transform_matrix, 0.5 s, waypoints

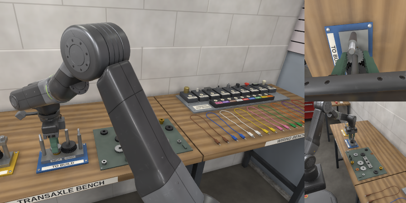R 552 296 50, 0 0 -100, 100 -3 0, 36. Base. Camera -138 215 564, 82 -36 -45, -38 -92 6
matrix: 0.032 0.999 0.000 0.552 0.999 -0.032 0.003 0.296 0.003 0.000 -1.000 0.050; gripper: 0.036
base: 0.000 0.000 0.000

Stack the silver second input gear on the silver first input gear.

matrix: 0.032 0.999 -0.001 0.552 0.999 -0.032 0.002 0.296 0.002 -0.001 -1.000 0.050; gripper: 0.052
